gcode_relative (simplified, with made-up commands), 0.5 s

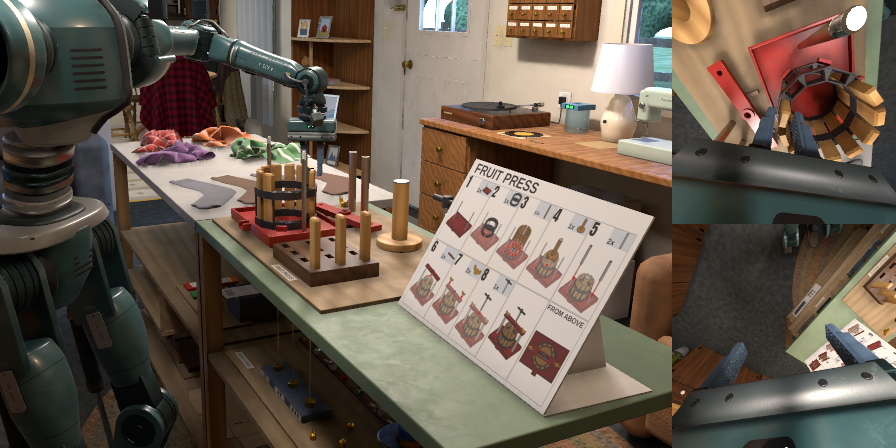R 382 -249 520, 0 0 -100, 0 100 0, 110. L 336 522 158, 0 1 -100, -99 -17 0, 24. Base. Camera 797 -1127 519, -23 93 -28, 97 24 1

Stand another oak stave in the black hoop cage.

T2 G91 G1 X13.0 Y-41.0 Z84.6 A0.0 B0.2 C6.3 S30.0
